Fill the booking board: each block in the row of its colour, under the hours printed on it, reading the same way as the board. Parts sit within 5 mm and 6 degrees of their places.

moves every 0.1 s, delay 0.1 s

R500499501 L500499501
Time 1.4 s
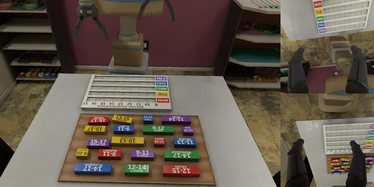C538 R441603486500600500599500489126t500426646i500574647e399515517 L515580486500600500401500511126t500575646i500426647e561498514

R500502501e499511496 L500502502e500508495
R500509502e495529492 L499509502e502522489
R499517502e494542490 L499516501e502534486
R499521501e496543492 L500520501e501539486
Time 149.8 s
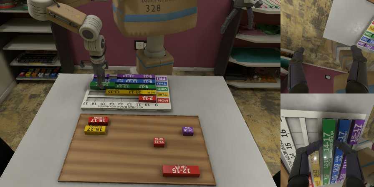C538 R452652460500599516503484599024t500482645i500523646e407557457 L605590482500600500406500466126t500575646i500426647e635510527

R500501499t500516494
R500501500
R500502502
hold
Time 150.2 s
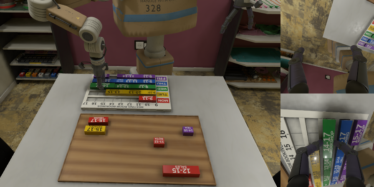C538 R452653460501599516502484599024t500482646i500522646e407558457 L605590482500600500406500466126t500575646i500426647e635510527

R500500501
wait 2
Rt500512495i500480492
Rt500504499i500493498
Rt500499500i500501500
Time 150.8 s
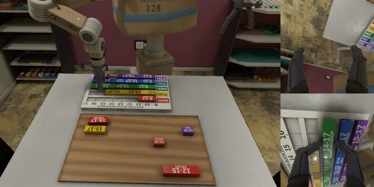C538 R452654460501599516502484599025t500482646i500523646e407558457 L605590482500600500406500466126t500575646i500426647e635510527

R500498501t500497500i500503500
Rt500494500i500504500
Rt500491500i500505500
hold
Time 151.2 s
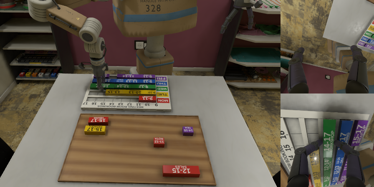C538 R452653460501599516502484599035t500476646i500528647e407558457 L605590482500600500406500466126t500575646i500426647e635510527

Ri500501500
R501497501t500499500
R500488500
R500481498t500501500i500499500
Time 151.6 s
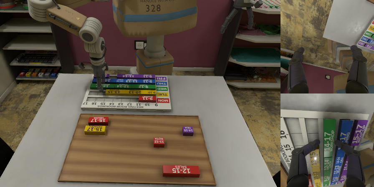C538 R452652459501599516503484599041t500472646i500529647e406557457 L605590482500600500406500466126t500575646i500426647e635510527

R501485489499500500500
R501493479498500500500
R501495468498500500500i500499500
R501494459497500500500
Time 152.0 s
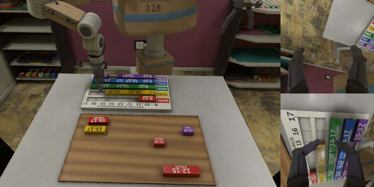C538 R453648450501599514503486599039t500473646i500528646e407555456 L605590482500600500406500466126t500575646i500426647e635510527

R501495451496499500500e515493486
R501497448496499500500e520492484
R501498446495500501500e523495482
R501498448495500501500
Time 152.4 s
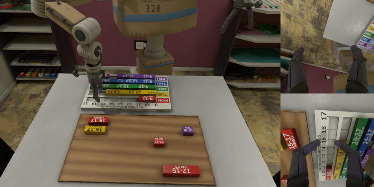C538 R453647428501600509502491600038t500473646i500527646e415552450 L605590482500600500406500466126t500575646i500426647e635510527

R500499446495500501500
R500500448495500500500
R501502450495500500500
R501504454495500501500
